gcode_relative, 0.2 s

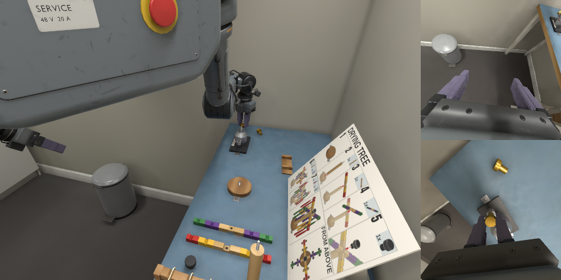R 252 -644 91, 0 0 -100, -99 -14 0, 24. L 508 84 180, 13 -62 -77, -94 -33 11, 94. Camera -340 95 587, 64 -56 -53, -67 -74 -3

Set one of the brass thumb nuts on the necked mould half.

T1 G91 G1 X0.0 Y0.0 Z0.0 A0.0 B0.0 C0.0 S39.4
